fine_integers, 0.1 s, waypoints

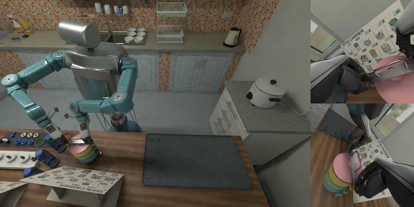R 480 -83 210, -1 -1 -100, 54 84 -1, 20, tips 14 30 124, 21 64 126, 4 65 125. L 449 70 211, 0 0 -100, -84 -54 0, 20, tips 16 -30 124, 21 -66 125, 4 -65 125. Base. Camera 773 548 991, -66 -13 -74, -19 98 0
48000,-8269,21030,-8866,-30109,156,1970,1417,3004,12387,2133,6418,12566,389,6531,12494,44886,7046,21124,-27606,14987,-28,2012,1606,-3009,12390,2084,-6576,12529,386,-6466,12472,0,0,0

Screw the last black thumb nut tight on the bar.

47856,-8240,21030,-14439,-27848,145,501,1617,4204,12087,2033,5318,12266,396,6192,12387,44746,7070,21124,-24242,19981,-29,488,1606,-4009,12090,2084,-5676,12330,394,-6328,12439,-9,-33,-6
